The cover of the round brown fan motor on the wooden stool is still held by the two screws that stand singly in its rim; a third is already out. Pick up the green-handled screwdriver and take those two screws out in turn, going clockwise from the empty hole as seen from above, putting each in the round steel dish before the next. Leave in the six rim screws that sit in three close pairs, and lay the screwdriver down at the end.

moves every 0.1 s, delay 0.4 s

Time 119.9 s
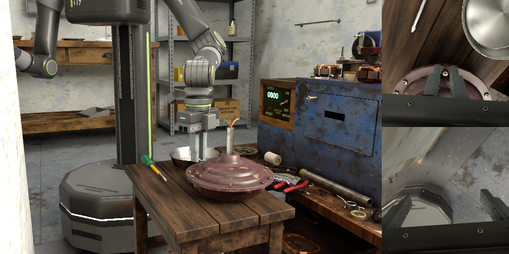C512 R329541532500600500407500537110e351512597 L503566461500600500568500573015e513494532

hold
L500497501499500499497
L500495501
L500493501500500500500
L500491501
L499489501
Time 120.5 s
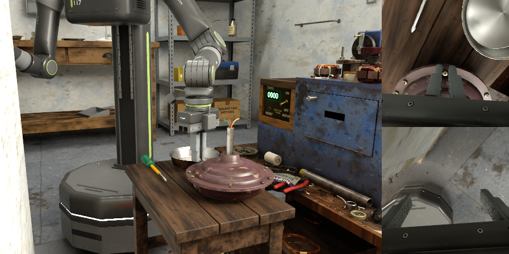C512 R329541532500600500407500537110e351512597 L503566461500600500568500573010e513494532

L499488501
L500492501
hold
hold
L497496506
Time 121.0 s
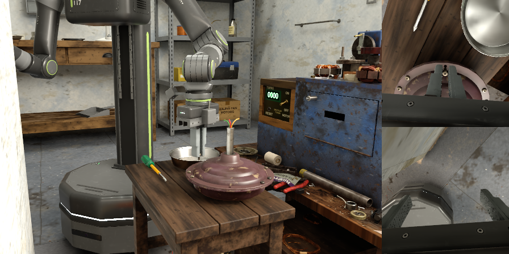C512 R329541532500600500407500537110e351512597 L503562460500600500568500573010e514493532

L494494514
L491492526499501500500
L489492538
L491496548
L494503554
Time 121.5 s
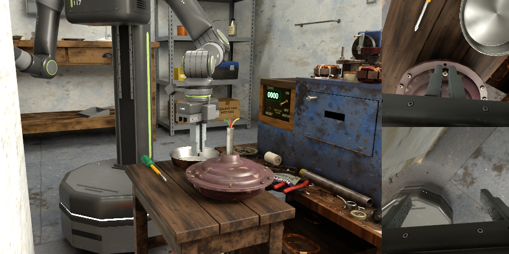C512 R329541532500600500407500537110e351512597 L503560461500600500568500573010e516492533

L497509551
L498512543501499500500
L498511530
L499507518
L500503509
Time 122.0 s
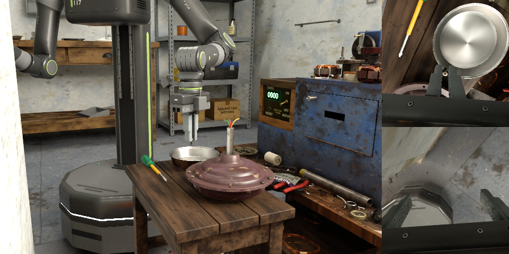C512 R329541532500600500407500537110e351512597 L498558483501600499569501573010e523494552

hold
hold
hold
L499504500
L499510500
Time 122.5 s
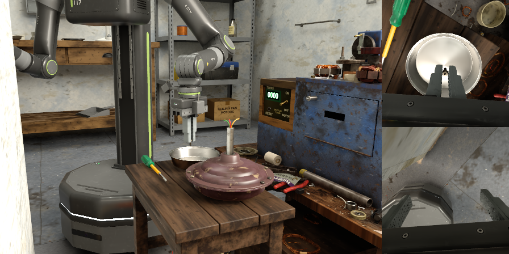C512 R329541532500600500407500537110e351512597 L498563497501600499568500573010e524495565

L499516500
L500520500500500500500
L500517500
L500512500
L499508501
